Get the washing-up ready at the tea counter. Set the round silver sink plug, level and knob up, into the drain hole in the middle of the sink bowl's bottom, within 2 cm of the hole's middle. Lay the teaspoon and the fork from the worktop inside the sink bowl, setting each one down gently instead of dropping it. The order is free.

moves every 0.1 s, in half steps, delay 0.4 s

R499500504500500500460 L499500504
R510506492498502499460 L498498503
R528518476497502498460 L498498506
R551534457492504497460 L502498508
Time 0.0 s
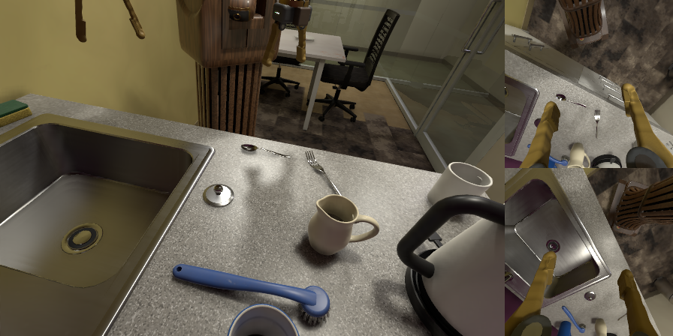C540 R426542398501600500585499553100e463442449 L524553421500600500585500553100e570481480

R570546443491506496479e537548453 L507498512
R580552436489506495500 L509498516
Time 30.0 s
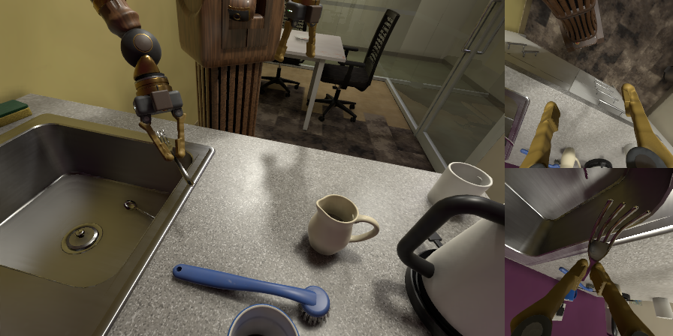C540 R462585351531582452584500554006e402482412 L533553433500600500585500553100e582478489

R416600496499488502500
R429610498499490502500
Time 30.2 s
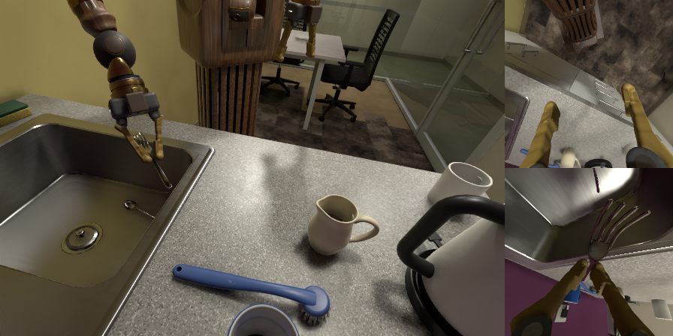C540 R451587350533582454582499557006e396483414 L533553433500600500585500553100e582479489

R442616500500490500500
R450620502500492500500
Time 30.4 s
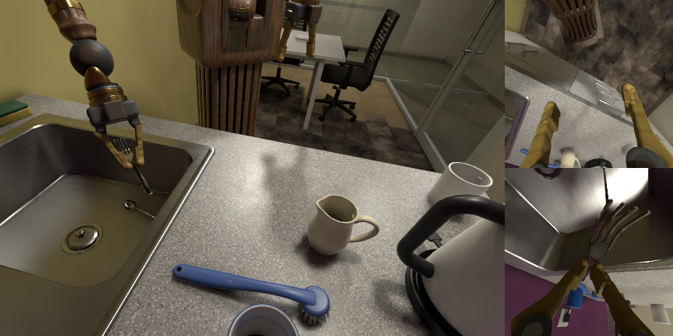C540 R441593349534583455580499560006e391487415 L533553433500600500585500553100e582479489

R461622505500492500500
R468620508500492500500
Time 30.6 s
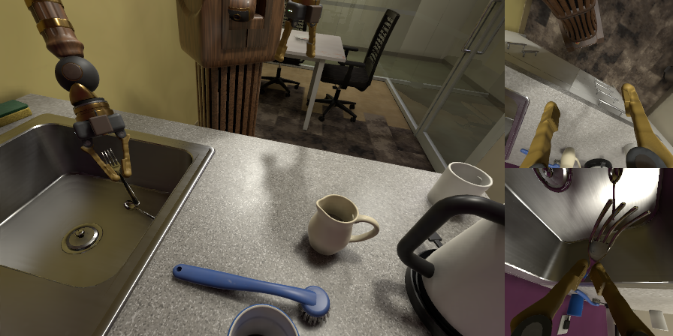C540 R434601348536583456578499563006e388495415 L533553433500600500585500553100e582479489

R482608509501492498500
R492594512
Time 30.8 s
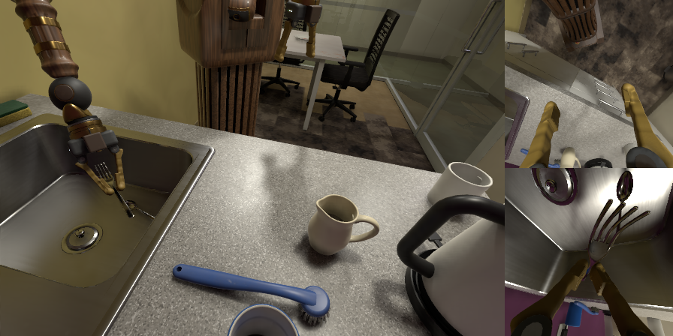C540 R429612348537583458576500566006e387504415 L533553433500600500585500553100e582479489

R500574510
R502554511
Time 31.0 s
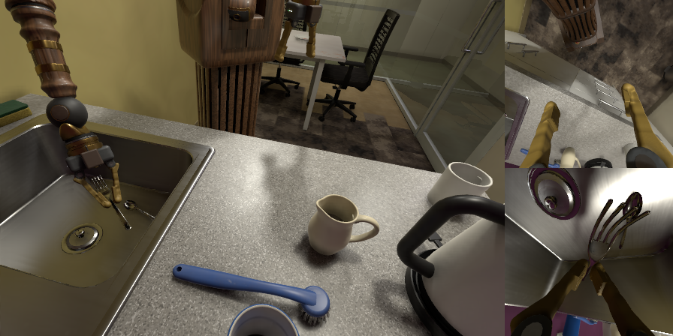C540 R425622347538583459574500568006e388513414 L533553433500600500585500553100e582479489

R503530509
R500512510
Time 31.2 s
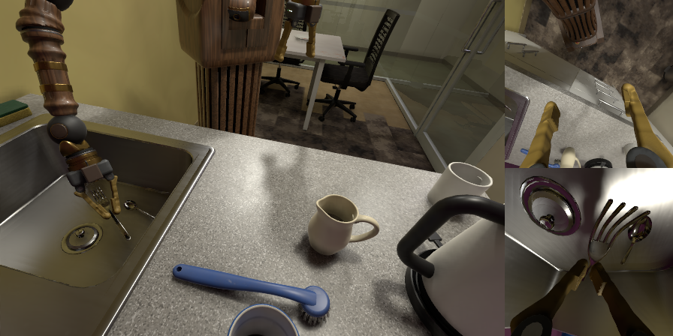C540 R422632347539583460572500570006e391522413 L533553433500600500585500553100e582479489

hold
R499500509500500500500
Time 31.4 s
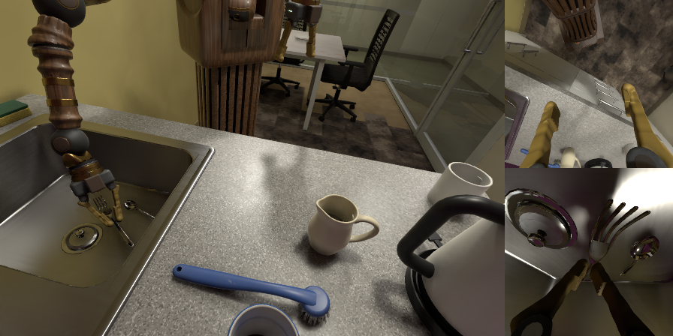C540 R422639347540583461571499571006e395529413 L533553433500600500585500553100e582479489

hold
hold
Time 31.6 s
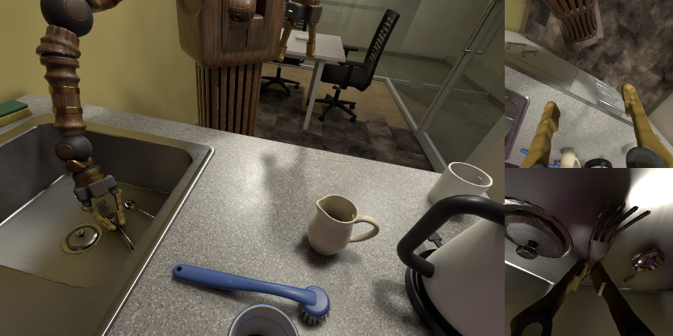C540 R422643348540583461571499571006e397532413 L533553433500600500585500553100e582479489

R499500509500500500524
hold
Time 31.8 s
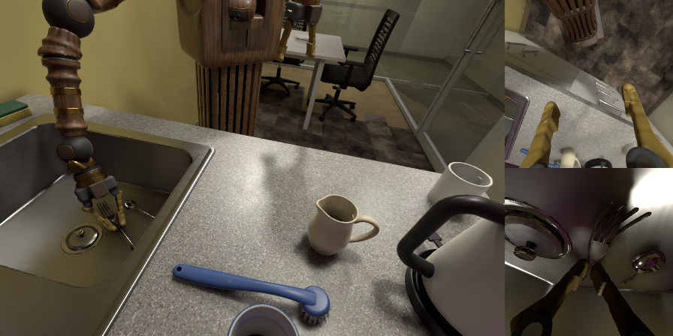C540 R422643348540583460571499570006e397533413 L533553433500600500585500553100e582479489

hold
hold
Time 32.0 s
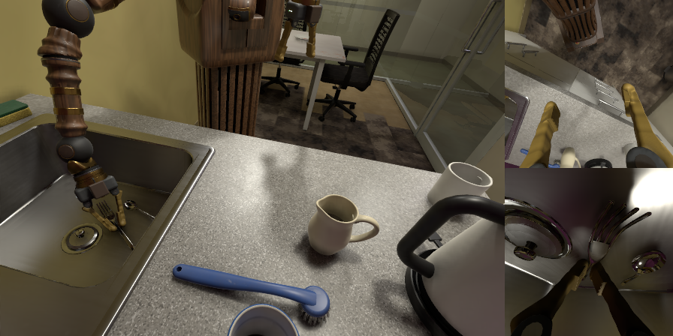C540 R422643348540583460571499570006e397533413 L533553433500600500585500553100e582479489

R495500504
R495478504
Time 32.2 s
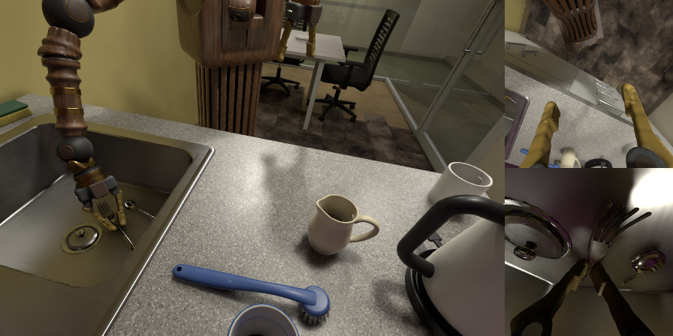C540 R423643348540583461571499571015e397532413 L533553433500600500585500553100e582479489

R494448501
R497414505507506504500
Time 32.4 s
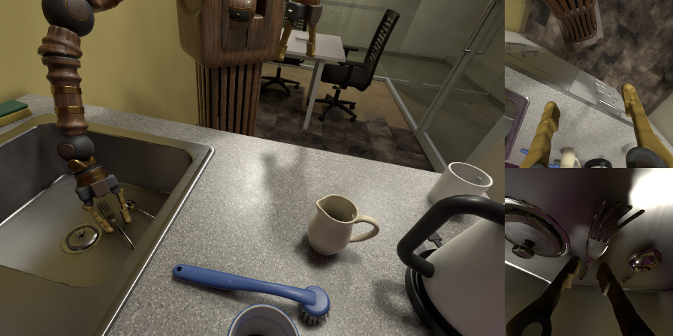C540 R423642348540583460571499571028e397532413 L533553434500600500585500553100e582479489

R498394511510512510500
R497382515515518513500
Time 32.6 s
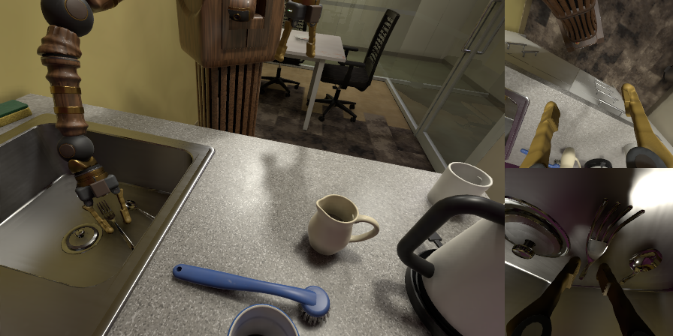C540 R423642348540583460571499571028e397532413 L533553433500600500585500553100e582479489

R492380519515518513500
R489376519517518514500
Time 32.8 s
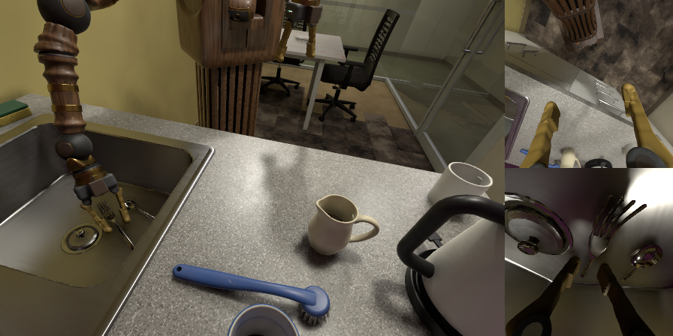C540 R423640347540583460571499571030e395529413 L533553433500600500585500553100e582479489

R487376523517520514500
R488372521519520515500e630368479
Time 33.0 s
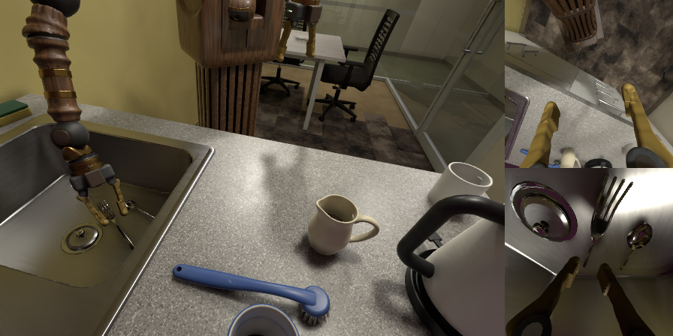C540 R423629348536585462573499568030e393514411 L533553433500600500585500553100e582479489

R488374521519520515500e643380488
R488380521516518516500
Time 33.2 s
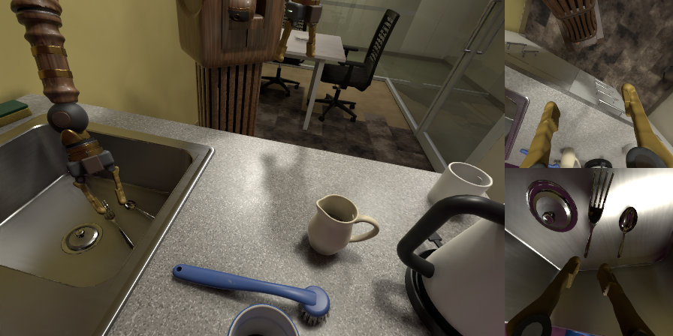C540 R423619350531588465577498564030e395502410 L533553433500600500585500553100e582479489

R489390519514518515500
R492404519514516512500
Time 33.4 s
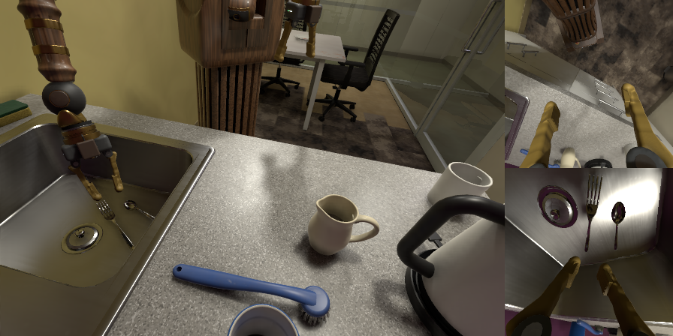C540 R423611351528590467579498561030e398495410 L533553433500600500585500553100e582479489

R494420515512514511500
R495448511
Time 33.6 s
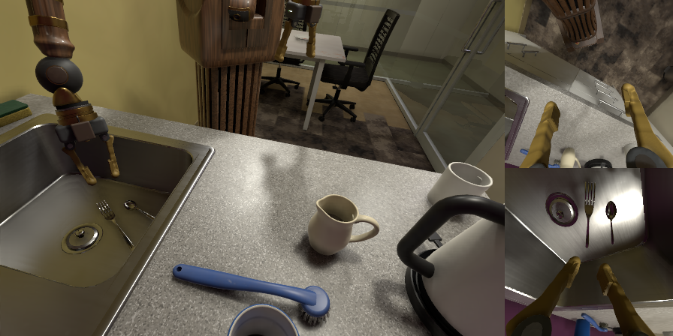C540 R423601352523593470583498556030e406483410 L533553433500600500585500553100e582479489

R496474507
hold
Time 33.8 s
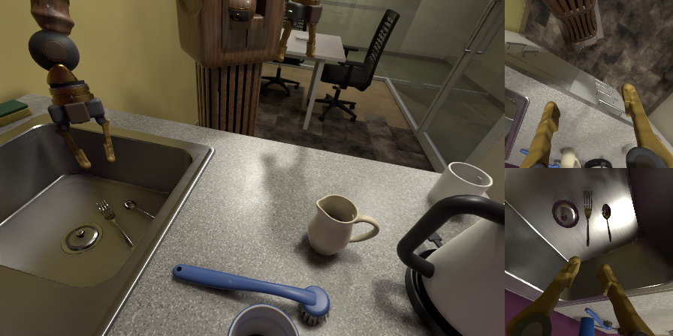C540 R422589354516595474586499551030e419470412 L533553433500600500585500553100e582478489

hold
hold
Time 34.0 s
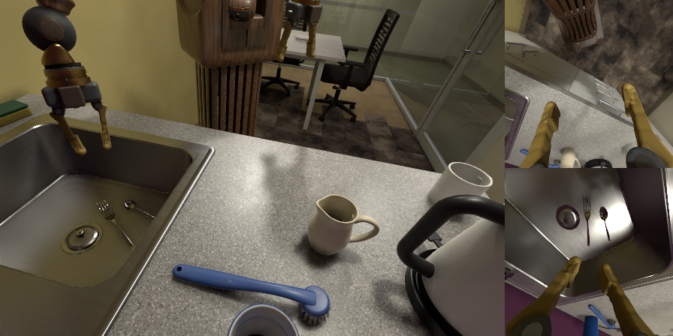C540 R422584355513596476588499548030e424467413 L533553433500600500585500553100e582479489

hold
hold
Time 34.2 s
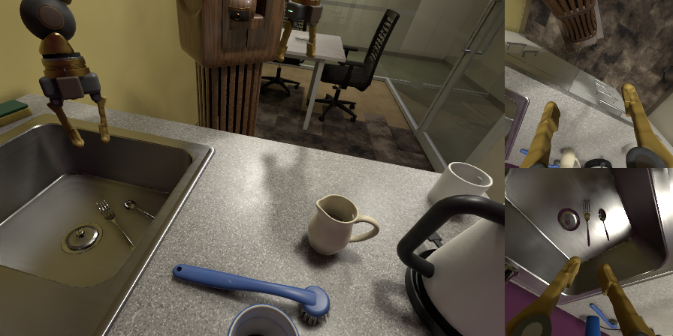C540 R422581356512597478589500546030e427466414 L533553433500600500585500553100e582479489

hold
hold
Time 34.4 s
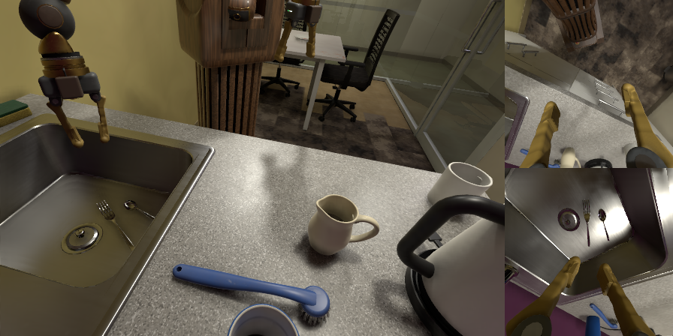C540 R422581356512597478589500546030e428466414 L533553433500600500585500553100e582478489

hold
hold
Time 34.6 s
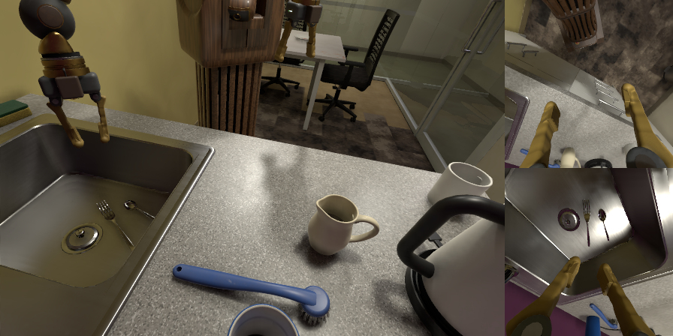C540 R422581356511597478589500546030e428466414 L533553433500600500585500553100e582478489

hold
hold
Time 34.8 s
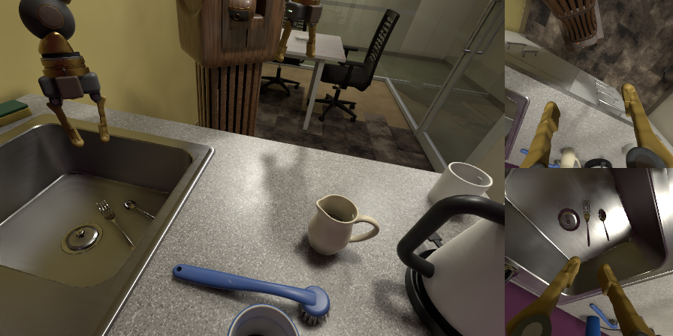C540 R422581356512597478589500546030e428466414 L533553433500600500585500553100e582478489

hold
hold
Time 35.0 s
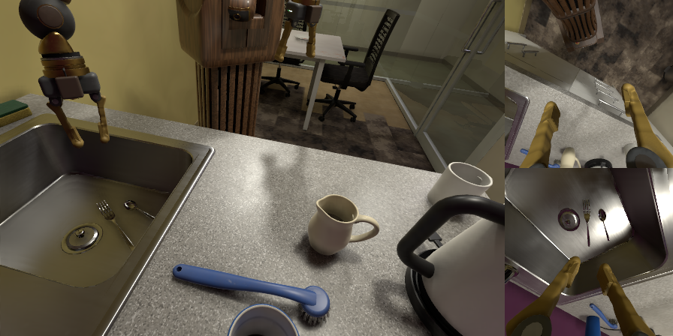C540 R422581356511597478589500546030e428466414 L533553433500600500585500553100e582478489

hold
hold
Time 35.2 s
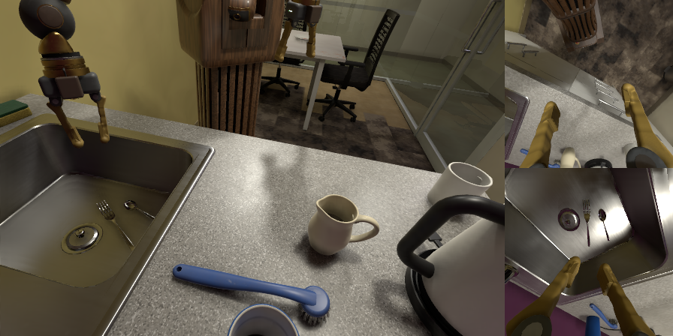C540 R422581356512597478589500546030e428466414 L533553433500600500585500553100e582478489

hold
hold
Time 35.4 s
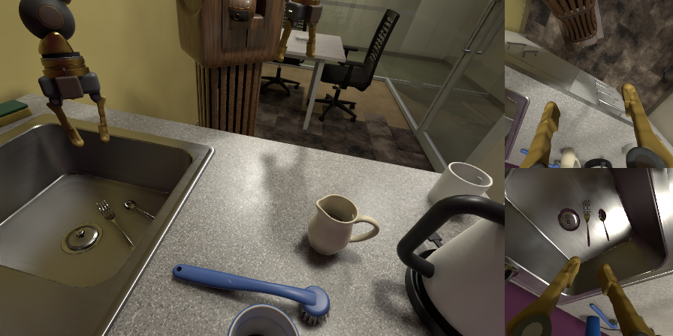C540 R422581356512597478589500546030e428466414 L533553433500600500585500553100e582478489

hold
hold
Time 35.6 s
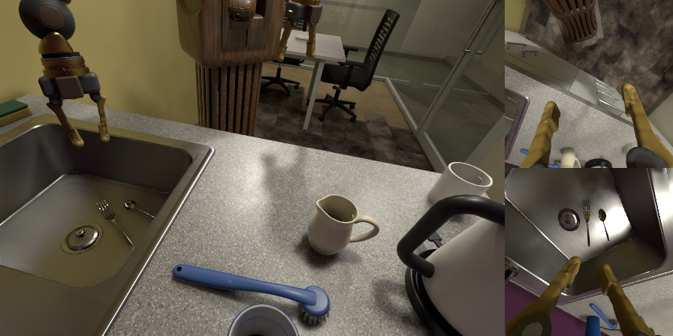C540 R422581356512597478589500546030e428466414 L533553433500600500585500553100e582478489

done
